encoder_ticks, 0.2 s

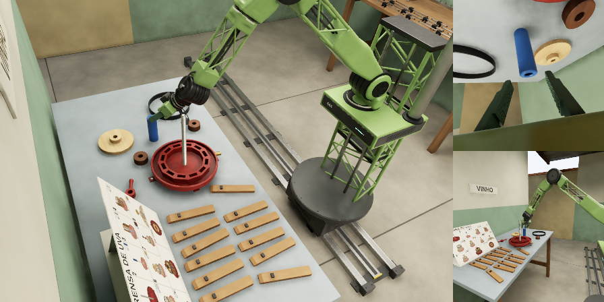R joints 6 45 101 -93 29 128, 978 -217 942, 45 -54 -71, 77 64 0, 62. Torso joints 638. Base. Camera 1268 846 1819, -37 -61 -70, -89 45 7
2118,2561,3202,991,2381,3504,62,638,0,0,2048

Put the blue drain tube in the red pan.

2119,2569,3200,968,2385,3530,62,639,0,0,2048
